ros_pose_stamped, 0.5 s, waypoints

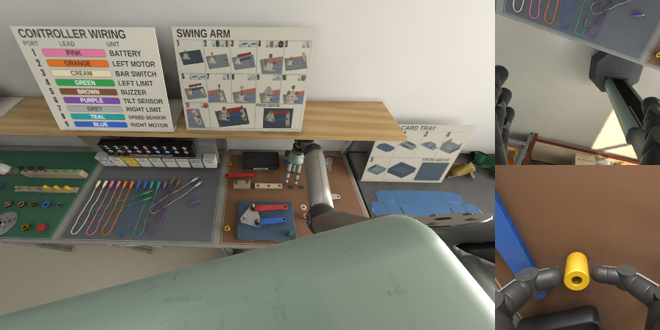R 550 -363 817, 0 0 -100, -91 42 0, 24, tips 0 -22 129, 23 103 129, 0 20 130, -23 103 129. L 361 428 1343, 0 0 -100, 0 -100 0, 126, tips 0 76 145, 23 -74 147, 0 -74 147, -23 -74 147. Base. Head -13 56. Camera 123 -15 1577, 54 -13 -83, -22 -97 0
right_pose: {position: {x: 0.5501, y: -0.3630, z: 0.8172}, orientation: {x: 0.540, y: -0.842, z: 0.001, w: 0.002}}
right_gripper: {position: 0.0238}
right_thumb: {thumb_x: 0.0000, thumb_y: -0.0219, thumb_z: 0.1293}
right_index: {index_x: 0.0230, index_y: 0.1026, index_z: 0.1290}
right_middle: {middle_x: 0.0000, middle_y: 0.0196, middle_z: 0.1304}
right_ring: {ring_x: -0.0230, ring_y: 0.1028, ring_z: 0.1290}
left_pose: {position: {x: 0.3608, y: 0.4281, z: 1.3426}, orientation: {x: 1.000, y: 0.000, z: -0.001, w: 0.001}}
left_gripper: {position: 0.1261}
left_thumb: {thumb_x: 0.0000, thumb_y: 0.0757, thumb_z: 0.1449}
left_index: {index_x: 0.0230, index_y: -0.0740, index_z: 0.1465}
left_middle: {middle_x: 0.0000, middle_y: -0.0740, middle_z: 0.1465}
left_ring: {ring_x: -0.0230, ring_y: -0.0740, ring_z: 0.1465}
base: {forward: 0.0000, left: 0.0000, turn_left: 0.000}
head: {pan: -0.227, tilt: 0.976}

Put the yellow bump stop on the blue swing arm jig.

right_pose: {position: {x: 0.5505, y: -0.3626, z: 0.8164}, orientation: {x: 0.540, y: -0.842, z: 0.001, w: 0.002}}
right_gripper: {position: 0.0030}
right_thumb: {thumb_x: 0.0000, thumb_y: -0.0184, thumb_z: 0.1274}
right_index: {index_x: 0.0230, index_y: 0.1016, index_z: 0.1301}
right_middle: {middle_x: 0.0000, middle_y: 0.0119, middle_z: 0.1287}
right_ring: {ring_x: -0.0230, ring_y: 0.1020, ring_z: 0.1297}
left_pose: {position: {x: 0.3608, y: 0.4288, z: 1.3424}, orientation: {x: 1.000, y: 0.000, z: -0.001, w: 0.000}}
head: {pan: -0.225, tilt: 0.976}
